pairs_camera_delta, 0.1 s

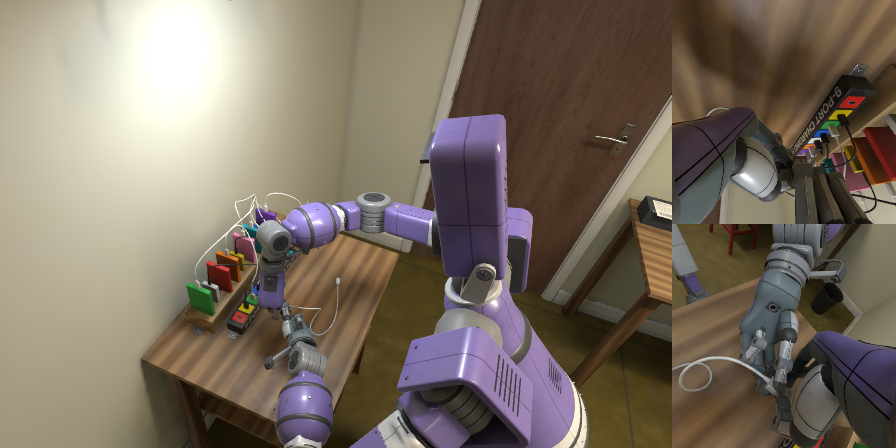R -157 220 1133, -5 49 87, -11 86 -49, 4, tips 18 33 106, 18 60 108, 7 45 63, -10 43 56. L -138 223 1124, -35 -79 51, -8 -52 -85, 2, tips 15 -38 124, 25 -54 126, 10 -55 125, -10 -40 59. Base. Camera 1049, 8 -74 -66

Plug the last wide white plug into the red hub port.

R: position x=+0 y=+0 z=+1 rotation rx=+0.0 ry=+0.0 rz=-0.1 grip=-4 thumb thumb_x=+1 thumb_y=+4 thumb_z=-2 index index_x=+1 index_y=-4 index_z=-2 middle middle_x=+0 middle_y=+0 middle_z=+0 ring ring_x=+0 ring_y=+0 ring_z=+0 | L: position x=+0 y=+0 z=+0 rotation rx=+0.0 ry=-0.1 rz=+0.0 grip=-2 thumb thumb_x=+5 thumb_y=-34 thumb_z=-18 index index_x=-6 index_y=+19 index_z=-9 middle middle_x=-5 middle_y=+15 middle_z=-9 ring ring_x=+0 ring_y=-1 ring_z=-3
